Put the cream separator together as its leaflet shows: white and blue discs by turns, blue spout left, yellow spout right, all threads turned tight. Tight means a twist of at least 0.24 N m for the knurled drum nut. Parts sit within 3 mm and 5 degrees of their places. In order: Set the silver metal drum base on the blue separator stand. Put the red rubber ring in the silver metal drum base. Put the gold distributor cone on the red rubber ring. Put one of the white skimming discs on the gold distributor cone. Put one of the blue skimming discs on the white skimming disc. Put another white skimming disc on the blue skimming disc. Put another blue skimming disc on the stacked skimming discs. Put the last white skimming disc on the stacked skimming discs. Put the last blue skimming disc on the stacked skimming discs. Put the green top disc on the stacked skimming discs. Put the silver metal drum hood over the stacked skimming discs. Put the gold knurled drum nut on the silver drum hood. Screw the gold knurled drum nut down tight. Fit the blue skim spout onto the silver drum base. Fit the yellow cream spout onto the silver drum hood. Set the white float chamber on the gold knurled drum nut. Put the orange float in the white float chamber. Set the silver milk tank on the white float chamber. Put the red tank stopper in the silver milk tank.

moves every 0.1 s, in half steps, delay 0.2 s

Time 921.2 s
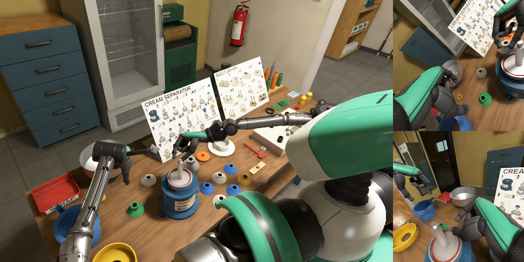C540 R494662401452566443418488555005t515532625i516561625m506543574r490540566l479539559e622619407 L454653373500600500523500403036t515489625i515418625m506457574r490460566l478461560e466609262

R596520521515494487500t500484500i500517500e565502504
R599524524516492485500t500486500i500514500e566508500
R599528524516492485500e566514496
R599532524516492485500e563516493
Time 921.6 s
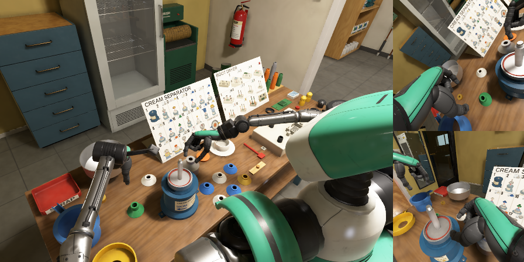C540 R509665406458574447415490552024t515520624i515574625m506543575r490540566l479539559e634615409 L454653373500600500523500403036t515489625i515418625m506457574r490460566l478461560e466609262

R600534522518492485500e559516491
R598536522516492485500e556516488
R597538524515492487500e554514485
R595542523515490487500
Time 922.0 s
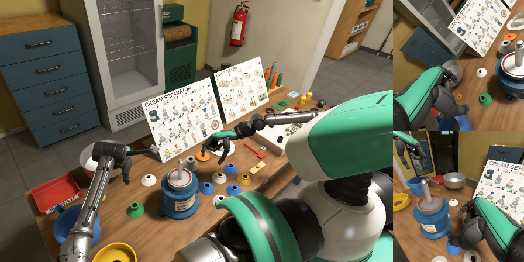C540 R529671411468583453412493547036t515511624i515582625m506543575r490540566l479539559e649615407 L454653373500600500523500403036t515489625i515418625m506457574r490460566l478461560e466609262

R594544521517490487500
R592548520517492487500
R590552520517492487500
R584558519517492487500e528512486
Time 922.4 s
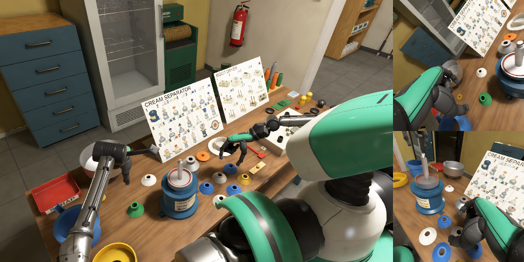C540 R549679417478590461409495541036t515511624i515582625m506543575r490540566l479539559e662617403 L454653373500600500523500403036t515489625i515418625m506457574r490460566l478461560e466609262

R574564516517490487500
R551564511514492491500
R530560505510494492500
R513540499
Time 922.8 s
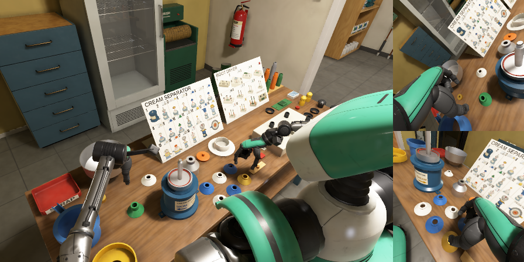C540 R566690421487595471406498535036t515511624i515582625m506543575r490540566l479539559e671619398 L454653373500600500523500403036t515489625i515418625m506457574r490460566l478461560e466609262

hold
hold
hold
hold
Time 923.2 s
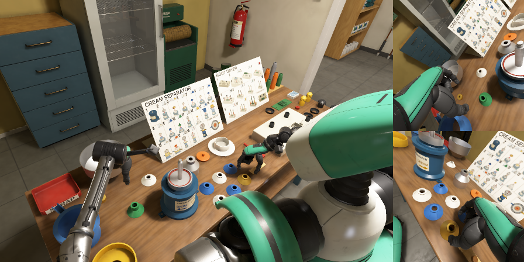C540 R570699422491596475405500533036t515511624i515582625m506543575r490540566l479539559e672621398 L454653373500600500523500403036t515489625i515418625m506457574r490460566l478461560e466609262

R501524496t500507500i500494500
R499548496t500513500i500489500
R499558496t500513500i500488500
R499550496t500510500i500488500
R501536496t500499500i500498500e475516511
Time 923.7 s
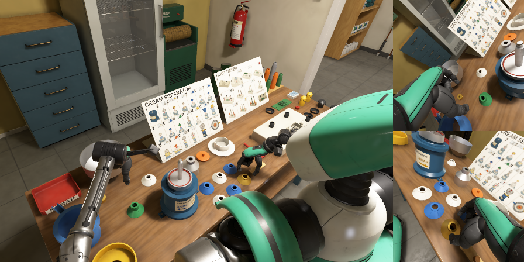C540 R570703422492596475405500533028t515517624i515576625m506543575r490540566l479539559e671623398 L454653373500600500523500403036t515489625i515418625m506457574r490460566l478461560e466609262

R501522496t501503499i501495499m500500498r500501498l500500499e479510510
Rt501504499m500500497r500500497l500500497
R501508494m500500497r500500497
R501506494m500500497r500500497l501500497
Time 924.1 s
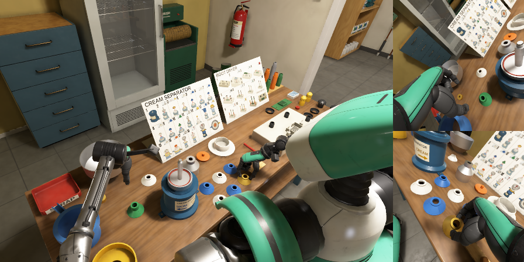C540 R569710422491596475406500533018t515523624i515569625m506543574r490540565l479539559e668625399 L454653373500600500523500403036t515489625i515418625m506457574r490460566l478461560e466609262

R501504494t500505499m500500497r500500497l501501498
R501502494
R501500494m500500497r500501498l500501498
R501498494
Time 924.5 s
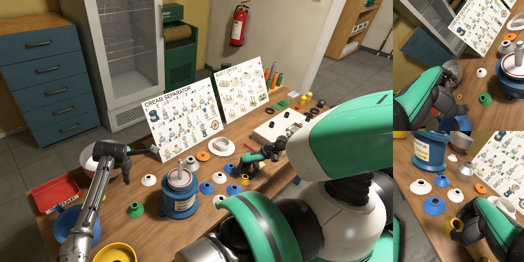C540 R569710422491596475406500533018t515523624i516568625m506543570r490540561l479540555e668625399 L454653373500600500523500403036t515489625i515418625m506457574r490460566l478461560e466609262

R501498494
R501496494m500501499r500501499
R501496496t500504500
R501494496t500503500i500498500r500501500
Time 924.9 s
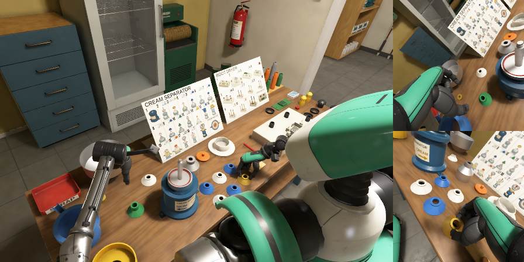C540 R569709422491596475406500533016t515525624i516568625m506543567r490541559l479541554e668625399 L454653373500600500523500403036t515489625i515418625m506457574r490460566l478461560e466609262

R500492498m500500501r500500501l500500501
R501490496i500497500
R501486496i500496499
R497470495t500503500m500500501
